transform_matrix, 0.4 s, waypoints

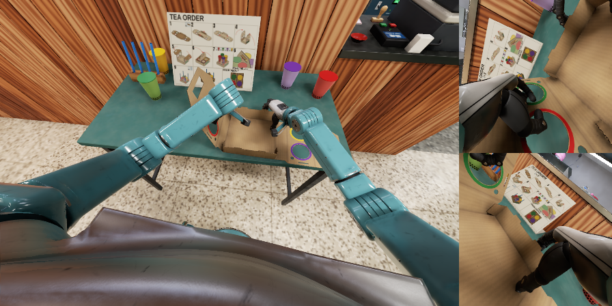R 645 -63 33, 30 15 -94, 84 43 34, 83, tips 15 -2 125, 21 96 125, 4 96 125. L 553 149 92, -1 40 -92, -100 -3 0, 12, tips 17 -28 107, 18 -65 108, 6 -45 63. Base. Camera 146 13 533, 50 10 -86, 20 -98 0
right matrix: -0.459 0.836 0.300 0.645 0.889 0.432 0.152 -0.063 -0.002 0.337 -0.942 0.033; gripper: 0.083; thumb: 0.015 -0.002 0.125; index: 0.021 0.096 0.125; middle: 0.004 0.096 0.125
left matrix: 0.032 -0.999 -0.010 0.553 -0.918 -0.033 0.396 0.149 -0.396 -0.004 -0.918 0.092; gripper: 0.012; thumb: 0.017 -0.028 0.107; index: 0.018 -0.065 0.108; middle: 0.006 -0.045 0.063
base: 0.000 0.000 0.000

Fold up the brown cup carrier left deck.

right matrix: -0.458 0.835 0.306 0.644 0.889 0.430 0.156 -0.064 -0.001 0.343 -0.939 0.027; gripper: 0.084; thumb: 0.017 -0.003 0.124; index: 0.021 0.095 0.125
left matrix: 0.030 -0.999 -0.016 0.554 -0.914 -0.034 0.404 0.147 -0.404 0.003 -0.915 0.091; gripper: 0.000; thumb: 0.017 -0.033 0.104; index: 0.019 -0.058 0.104; middle: 0.006 -0.045 0.062
